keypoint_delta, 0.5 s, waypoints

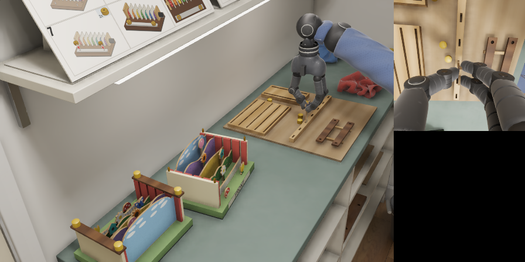R 318 682 1243, 4 100 -2, 81 -4 -58, 0, tips 0 -11 176, 15 11 178, -15 10 178. Base. Camera 1595, -4 52 85, 100 7 0

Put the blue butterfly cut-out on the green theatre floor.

R491460471478498518478502518t500509496i500494498m500493497 B500500500
